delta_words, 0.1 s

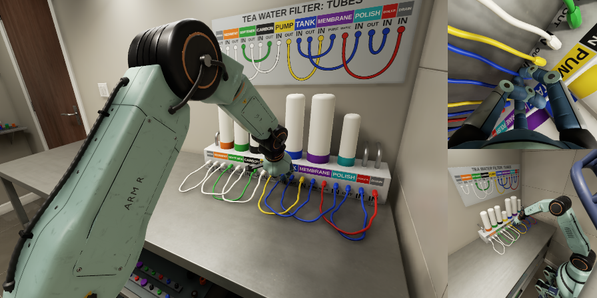R 179 383 700, 27 81 52, 37 -59 72, 15, tips 0 29 102, 9 -3 143, -8 -3 142. Base. Camera 430, -2 35 94, 100 6 0

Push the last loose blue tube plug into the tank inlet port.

R up 1 tipaway 0 close 3t500500501i493501495m506502496 B500500500
